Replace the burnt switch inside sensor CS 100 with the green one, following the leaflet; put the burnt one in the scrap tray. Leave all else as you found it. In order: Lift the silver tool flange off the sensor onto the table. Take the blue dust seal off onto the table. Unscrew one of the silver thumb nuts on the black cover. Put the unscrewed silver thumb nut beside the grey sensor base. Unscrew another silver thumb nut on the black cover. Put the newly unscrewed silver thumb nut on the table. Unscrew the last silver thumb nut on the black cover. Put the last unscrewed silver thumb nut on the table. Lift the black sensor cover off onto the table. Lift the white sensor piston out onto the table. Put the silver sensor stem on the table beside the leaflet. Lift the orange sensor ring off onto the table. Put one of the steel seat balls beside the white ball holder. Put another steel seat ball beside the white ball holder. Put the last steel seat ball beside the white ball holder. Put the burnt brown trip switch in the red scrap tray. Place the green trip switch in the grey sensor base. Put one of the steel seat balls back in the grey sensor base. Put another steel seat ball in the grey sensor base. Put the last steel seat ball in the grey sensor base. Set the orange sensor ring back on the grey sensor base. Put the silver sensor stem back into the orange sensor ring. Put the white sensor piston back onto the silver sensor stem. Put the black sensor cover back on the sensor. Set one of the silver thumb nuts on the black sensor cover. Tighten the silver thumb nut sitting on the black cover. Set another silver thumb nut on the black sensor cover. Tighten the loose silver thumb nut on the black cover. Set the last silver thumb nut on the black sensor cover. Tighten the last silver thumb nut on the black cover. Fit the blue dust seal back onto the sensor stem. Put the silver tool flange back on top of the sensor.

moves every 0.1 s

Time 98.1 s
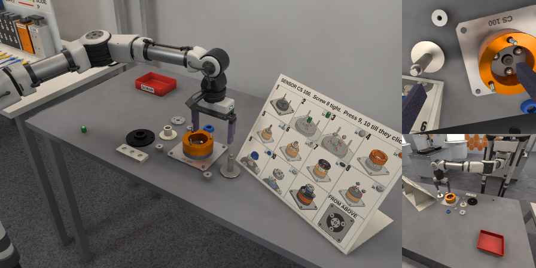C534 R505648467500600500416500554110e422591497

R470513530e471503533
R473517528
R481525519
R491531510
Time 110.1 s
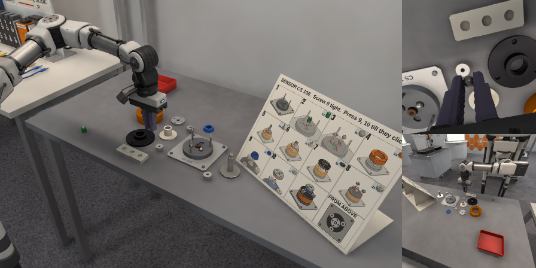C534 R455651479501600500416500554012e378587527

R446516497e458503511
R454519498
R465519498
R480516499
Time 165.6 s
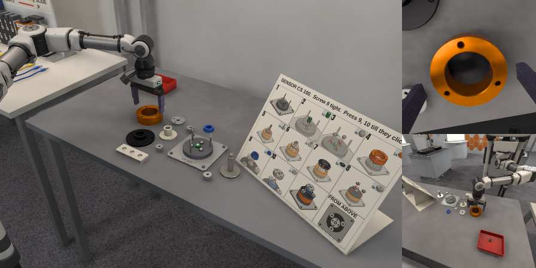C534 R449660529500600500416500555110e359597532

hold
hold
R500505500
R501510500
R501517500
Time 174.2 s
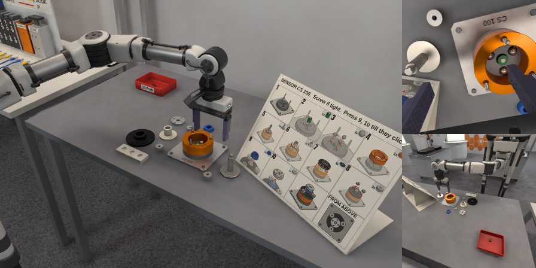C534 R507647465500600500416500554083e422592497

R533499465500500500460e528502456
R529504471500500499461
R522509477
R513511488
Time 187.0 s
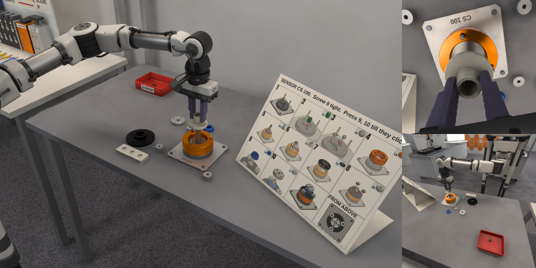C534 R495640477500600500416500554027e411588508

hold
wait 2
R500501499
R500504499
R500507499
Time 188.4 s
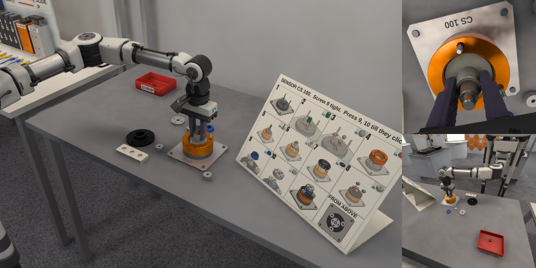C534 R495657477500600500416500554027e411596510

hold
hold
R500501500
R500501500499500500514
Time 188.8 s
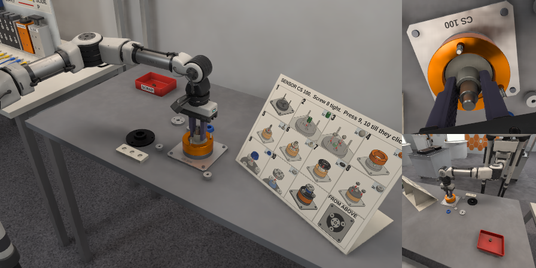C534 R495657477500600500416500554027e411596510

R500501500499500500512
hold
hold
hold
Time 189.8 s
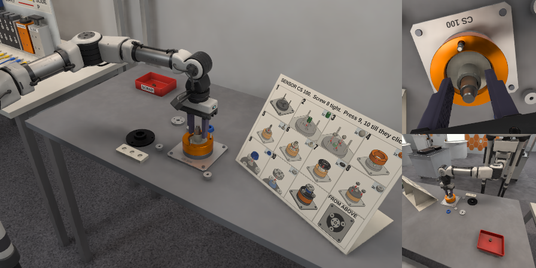C534 R495653477500600499416500554039e411595510

R498460501e498480498
R489459504e489477504
R477466509
R462485515
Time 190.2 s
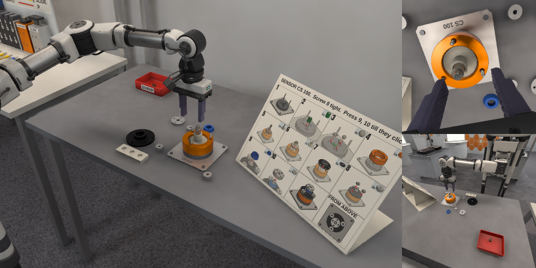C534 R489638479500600500416500554054e407588512

R452501518500500500500e457497529
R448513520e452502530
R448517520e451505527
R449521519e451510524
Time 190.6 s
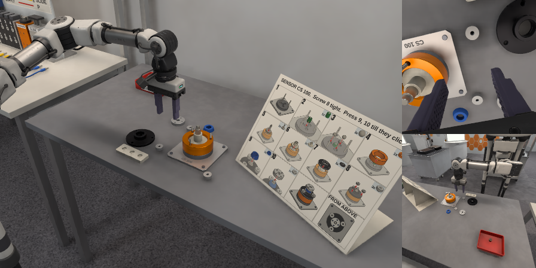C534 R469643487501600500416501554054e388588523

R450524519e452511520
R452527518500501501500e453514517
R455530517e454515514
R464532513e463516510
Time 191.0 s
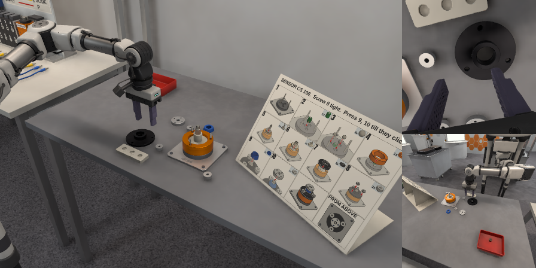C534 R450654494500600500417500555054e369593530

R475530510e474513506
R487523505
R495514502
R499506500
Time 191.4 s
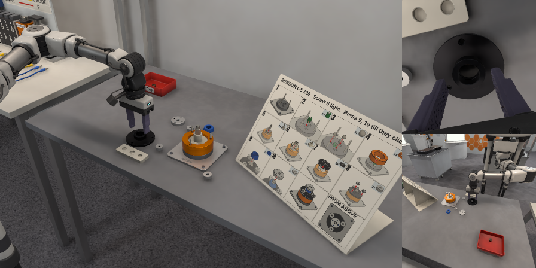C534 R445662496500600500417500555054e362597532

hold
hold
R500504500
R500508500
R500513500
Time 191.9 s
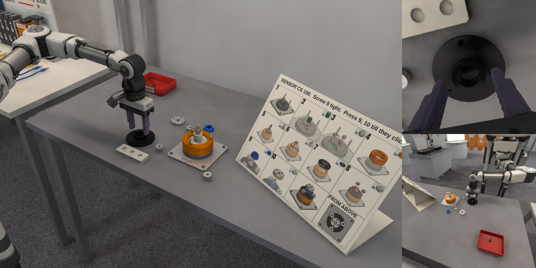C534 R445664496500600500417500555054e362599532

R501515500
R500513500
R500508500
hold
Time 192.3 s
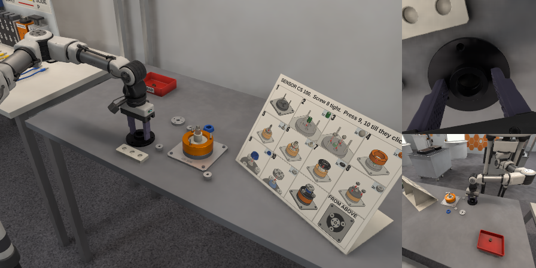C534 R445669496500600500417500555054e363601532

hold
hold
R500500500501500500460
R500500500501500500460
R500500500500500500460
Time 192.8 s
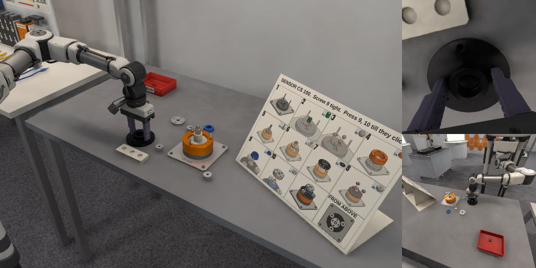C534 R445669496500600500417500555054e363601532

hold
R500500500500500500460
R500500500500500500490
R500500500500500500490
R500500500500500499490
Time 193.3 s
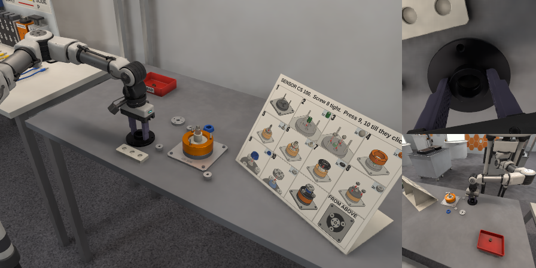C534 R445669496500600500417500555043e363601532

hold
hold
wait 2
R501494500
R503485499
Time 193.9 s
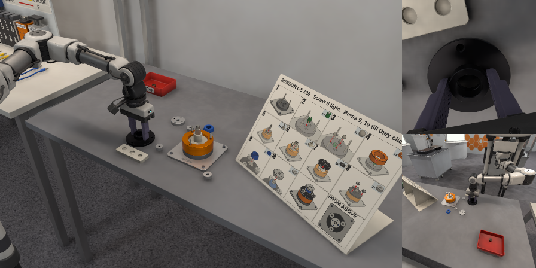C534 R445669496500600500417500555043e363601532

R510474496e509486498
R518466492e520481495
R529463489e531480492
R536464486e536483490
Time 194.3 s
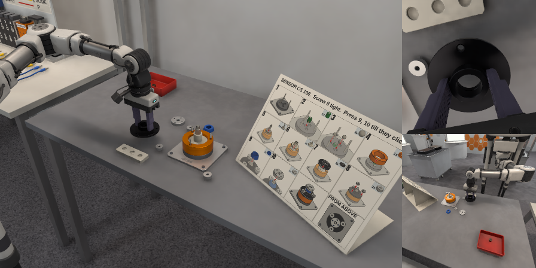C534 R452657493501600500417500555043e369595530

R541467484e543485486
R544470483500500500500e545486483
R546473482e546488480
R547476482e544490478
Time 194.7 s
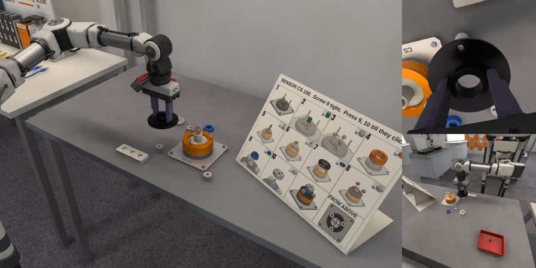C534 R469644487500600500417500555043e387589524

R548480482e544492475
R549484482e544494472
R547493482e542499471
R542503483e536504473
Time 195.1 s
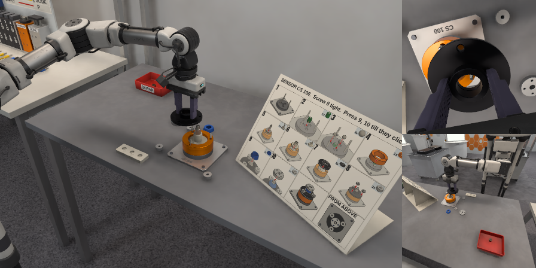C534 R489638479500600500417500555043e405587513

R527518490e522510484
R511528497e508513496
R501526501e499511503
R499516501
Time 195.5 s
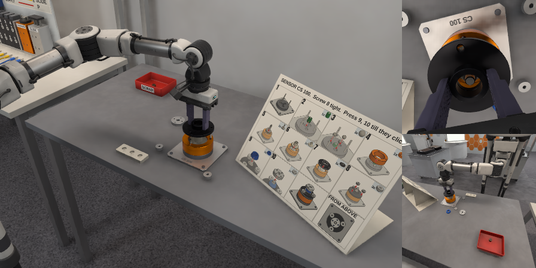C534 R495647477500600501417500555043e411591509

R500506500
hold
hold
hold
R499500500499499500500
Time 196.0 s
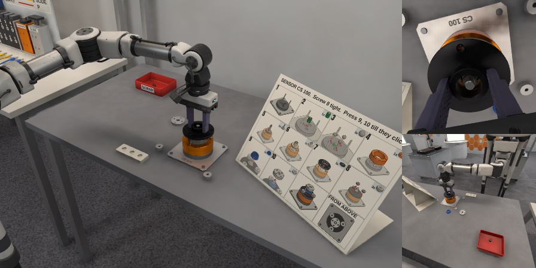C534 R495649477500600501417500555043e411592509

hold
R498502500
R499504500
R500505500
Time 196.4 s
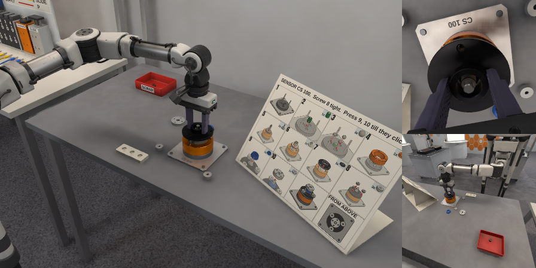C534 R495650477500600500416500554043e410593510

R500505500
R500505500
R500506500
R500506500
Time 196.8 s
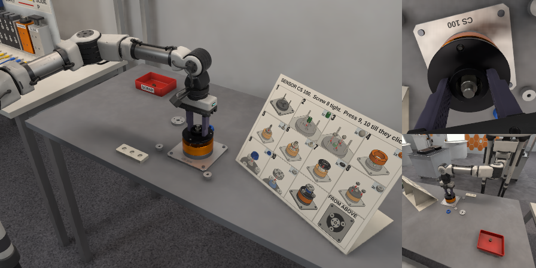C534 R495652477500600500416500554043e411594510

R500506500
R500506500
R500505500
R500505500
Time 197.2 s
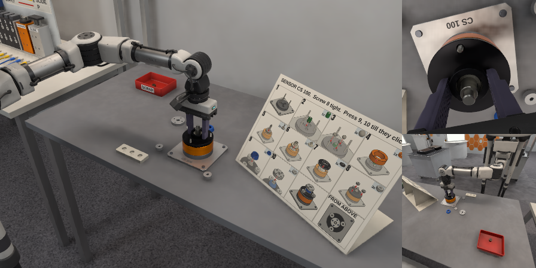C534 R495655477500600500416500554043e411596510

R500503500
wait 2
R500501500500500500514
R500501500500500500511
hold
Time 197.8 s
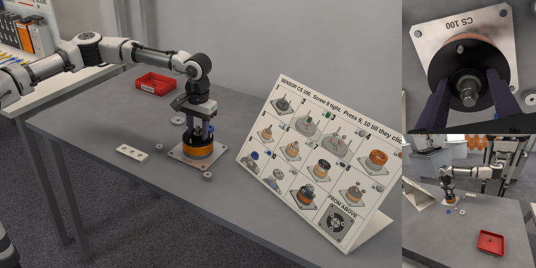C534 R495655477500600500416500555043e411596510

hold
R500501500
hold
hold
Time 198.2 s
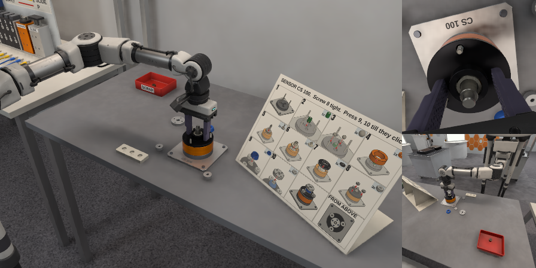C534 R495656477500600500416500554054e411596510

hold
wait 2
R500492500
R500483500
R500469500e499484498
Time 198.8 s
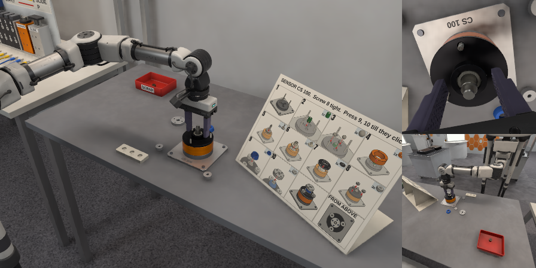C534 R495651477500600500416500554054e411595510

R499463503500499500480e497478498
R495472519500494500500
R492490537500488500500
R489510550499484501500
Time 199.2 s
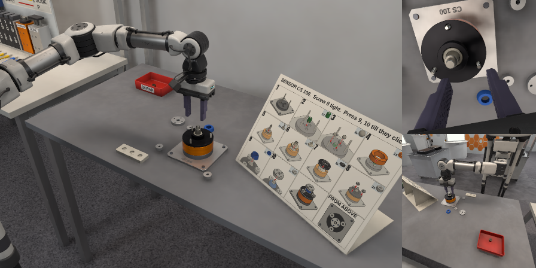C534 R493642486500600500411500545036e407589512

R489523551499484500500
R489532548500485500500e482514516
R491536543501487500500e484516513
R493536532501490500500e490517509
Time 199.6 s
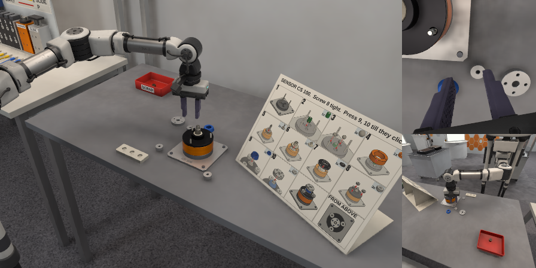C534 R489655505500600500404500526034e400595518

R496534521500493500500e493517506
R498525510e496511503
R499516503
R500507500
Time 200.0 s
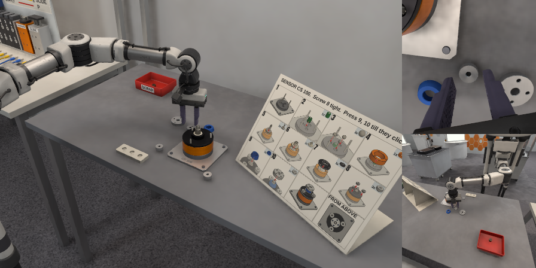C534 R488664509500600500403500522034e398600520

hold
hold
hold
R500507499
R501514499
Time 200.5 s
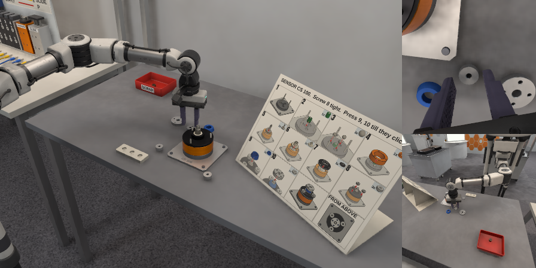C534 R488666508500600500403500522034e398601520

R500516500
R500511500
R500506500
hold
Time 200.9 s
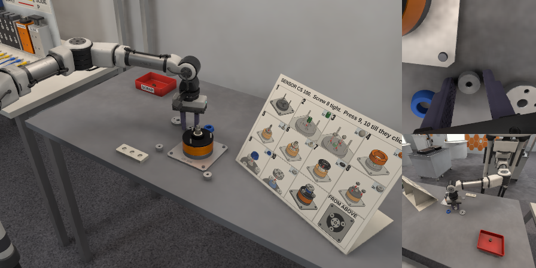C534 R488670508500600500403500522034e398604520

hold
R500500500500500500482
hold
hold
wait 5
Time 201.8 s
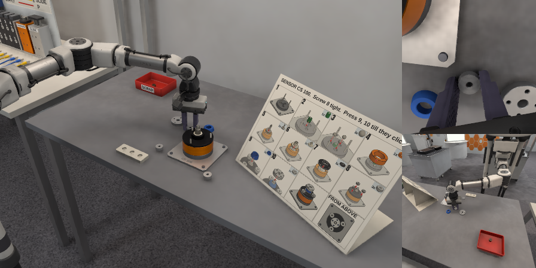C534 R488670508500600500403500522023e399604520

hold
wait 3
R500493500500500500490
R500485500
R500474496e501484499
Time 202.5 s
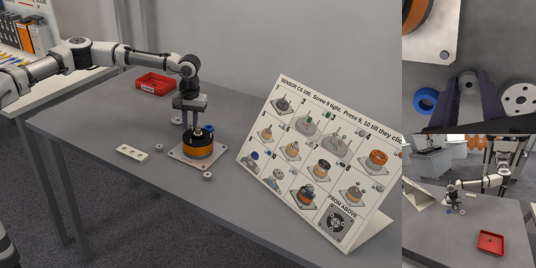C534 R488668508500600500403500522023e398603520

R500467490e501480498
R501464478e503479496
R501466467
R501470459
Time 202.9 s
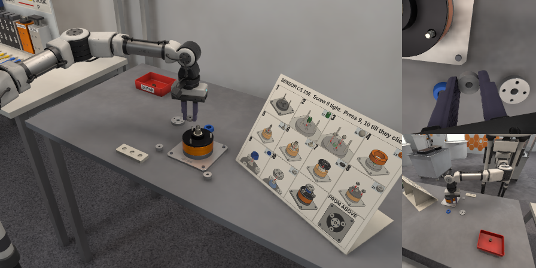C534 R488654501500600500403500522024e399595518

R501473456
R502477454e514486488
R502481452e514486487
R502486451e515489486
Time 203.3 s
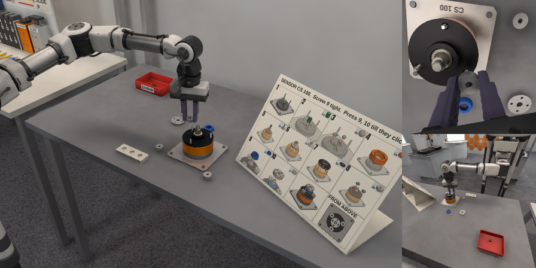C534 R489645482500600500403500522023e404589514

R501492453
R501506467
R500519482
R500521495
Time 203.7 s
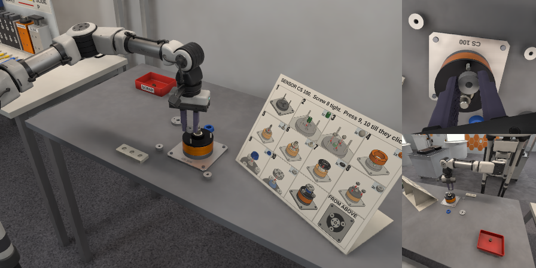C534 R489646468500600500403500522023e409590510

R500514498
R501506500
hold
hold
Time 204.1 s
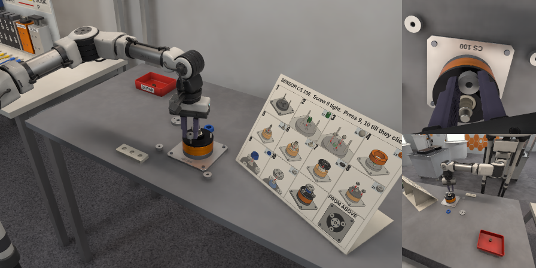C534 R490650468500600500403500522023e410592510

hold
hold
R500501501
R500502501
R500505501
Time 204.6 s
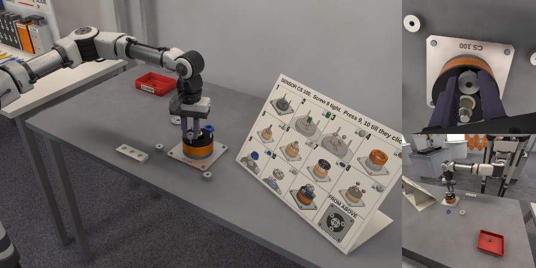C534 R490650468500600500403500522023e410592511

R500506500
R500506500
R500506500
R500506500
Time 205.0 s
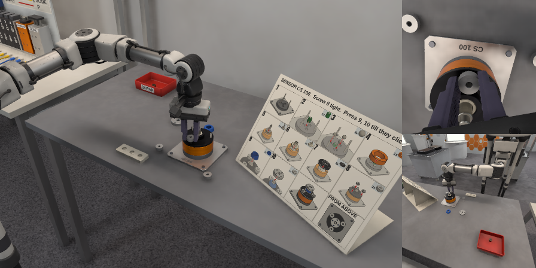C534 R490653468500600500403500522023e410593511

R500504500
hold
hold
R500501500500522500500e500500500
R500501500500545500500
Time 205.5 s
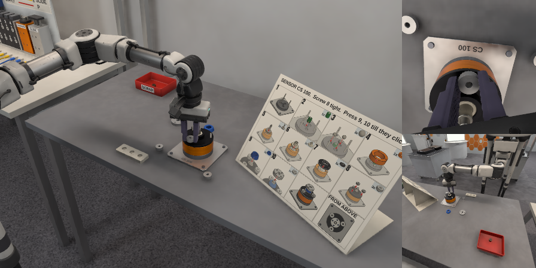C534 R490653468500600500405500531023e410594511

R500501500500557500500e499503501
R500501501500554500514
R500501501500536500509
hold
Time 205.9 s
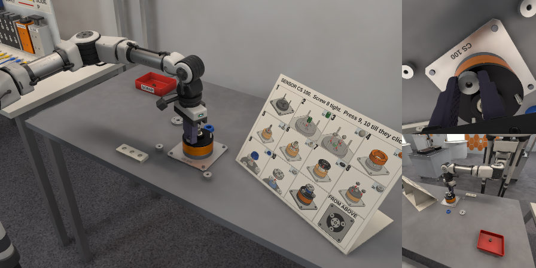C534 R490653468500600500447500585023e410596511

hold
hold
hold
R499499499500501500500
